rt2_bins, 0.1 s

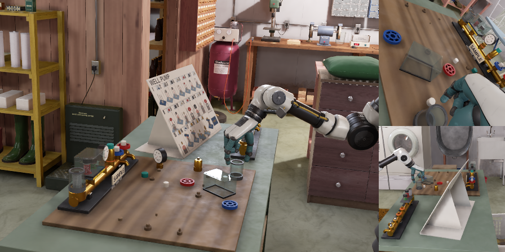R 539 -284 956, 0 0 -100, 93 37 0, 34, tips 15 13 124, 15 81 125, 6 43 74, -10 40 66, -22 39 60. Base. Camera 852 1140 1482, -10 -95 -28, -99 9 4

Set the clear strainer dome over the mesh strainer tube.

0 128 128 126 128 128 128 163 128 128 128 128 128 128 128 128 128 128 128 128 128 128 128 128 128 128
